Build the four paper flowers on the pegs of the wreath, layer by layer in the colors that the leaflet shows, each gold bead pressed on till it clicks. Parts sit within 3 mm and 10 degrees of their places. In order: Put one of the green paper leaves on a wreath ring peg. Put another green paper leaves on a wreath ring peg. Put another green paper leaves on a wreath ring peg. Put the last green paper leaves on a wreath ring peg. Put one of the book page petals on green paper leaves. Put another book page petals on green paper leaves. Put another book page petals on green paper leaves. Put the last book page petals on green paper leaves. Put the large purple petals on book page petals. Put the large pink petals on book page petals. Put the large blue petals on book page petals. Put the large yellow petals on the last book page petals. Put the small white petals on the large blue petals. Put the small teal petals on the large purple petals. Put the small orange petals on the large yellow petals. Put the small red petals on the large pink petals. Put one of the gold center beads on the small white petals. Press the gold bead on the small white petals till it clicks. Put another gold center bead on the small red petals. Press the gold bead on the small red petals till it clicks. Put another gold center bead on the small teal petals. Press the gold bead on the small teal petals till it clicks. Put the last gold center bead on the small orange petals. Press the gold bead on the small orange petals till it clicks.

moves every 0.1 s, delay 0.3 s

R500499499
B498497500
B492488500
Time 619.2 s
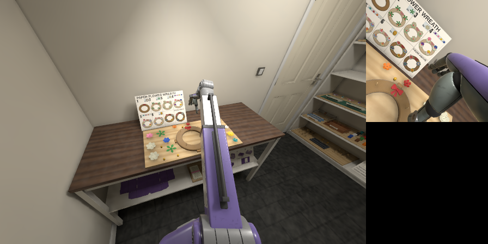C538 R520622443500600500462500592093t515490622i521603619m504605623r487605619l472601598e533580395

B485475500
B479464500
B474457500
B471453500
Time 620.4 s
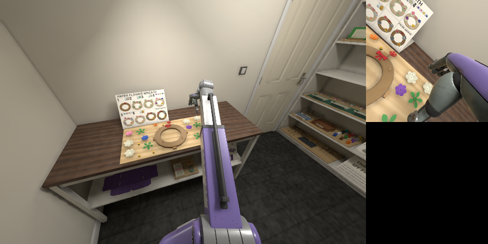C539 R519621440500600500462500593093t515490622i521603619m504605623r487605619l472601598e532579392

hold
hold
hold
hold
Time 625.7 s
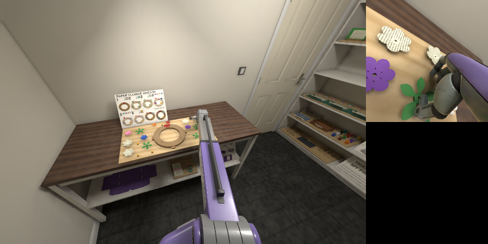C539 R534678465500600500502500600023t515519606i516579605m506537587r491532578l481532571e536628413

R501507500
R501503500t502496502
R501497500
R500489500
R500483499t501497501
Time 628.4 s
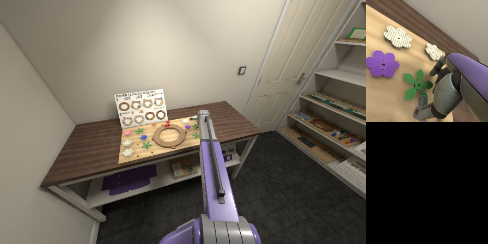C539 R532680456500600500503500600026t516517607i516579605m506537587r491532578l481532571e533629402

hold
R501505500
hold
hold
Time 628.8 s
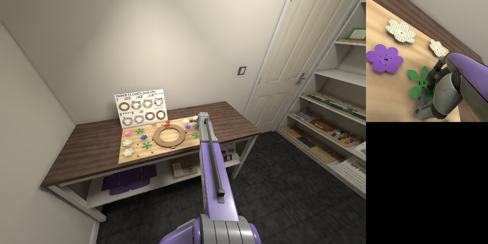C539 R535680457500600500503500600024t516518606i516579605m506537587r491532578l481532571e537629405

R500501500t501503499i501497500
R499498500t501504498i501495500
R498497500
Rt500504499i500495500
Rt500505499i500495500
R500499500i500495500
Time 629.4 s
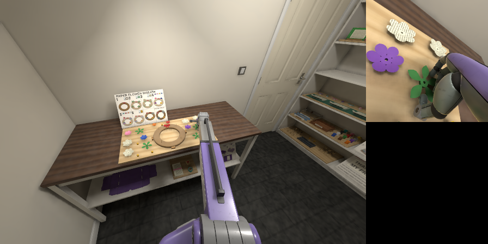C539 R534679457500600500503500600020t517521605i517575605m506537587r491532578l481532571e536628404

Ri501495500
Rt501502500i501495500
R500499499i501495499
Rt500502500i500495499
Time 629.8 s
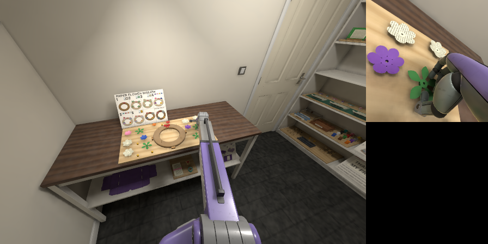C539 R531682456500600500504500600012t517526604i517570605m506537587r491532578l481532571e533631402

Rt500503500i500495499
Rt500503500i500496499
Rt500503500i501496499
Rt500503500i501496499
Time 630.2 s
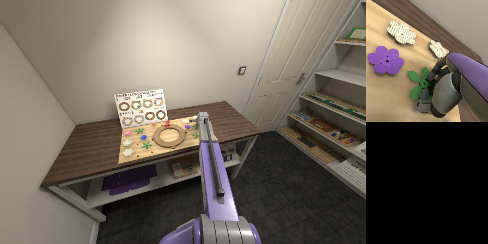C539 R531682456500600500504500600007t518528604i518564604m506537587r491532578l481532571e533631402

Rt500504500i501496499
Rt500504500i500496500
Rt500505500i499500501
R501499499
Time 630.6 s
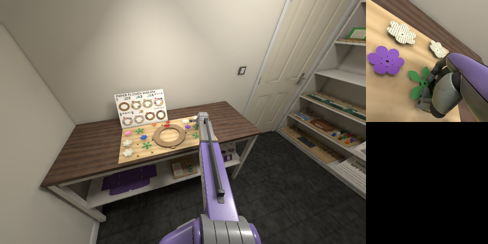C539 R531682456500600500504500600001t517532604i519560604m506537587r491532578l481532571e533631402

R503497499t500505499
R501490500t500505499i500500499
R495479500499500500500
R483472498
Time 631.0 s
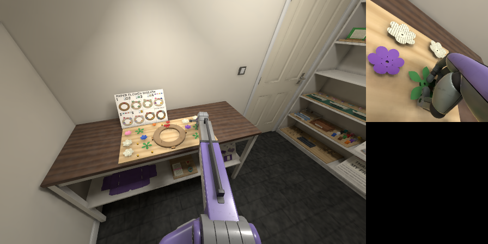C539 R531682456500600500503500600000t517535605i518560605m506537587r491532578l481532571e533631402

R469471498498500500500t500504498
R460474497497500501500
R457474498497500501500t501504499i500499500
R456475497497500500500
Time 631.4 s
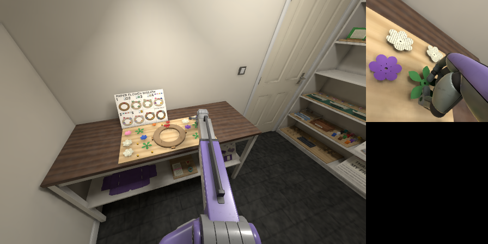C539 R527674455500600499504501600000t517536605i518561605m506537587r491532578l481532571e528623403

R456475497497500500500
R456475498t501500497i501497498r500499499l501500500
R457476498498500501500t501501497m500498496r500499496l501500497
R460477498497500500500l502499496
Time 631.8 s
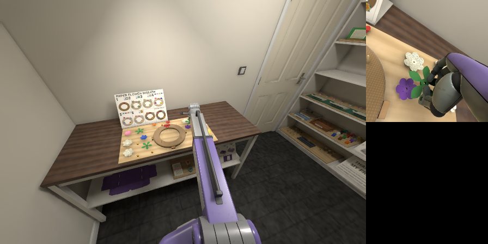C539 R509664454500600495504505600000t517537606i518562605m506537587r491532578l481532571e512613404

R466480497497500500500m500498496r500499496
R474484498m500498496r500499496l501500497
R482488498499500501500
R490493499m500499497r500499496l501500498
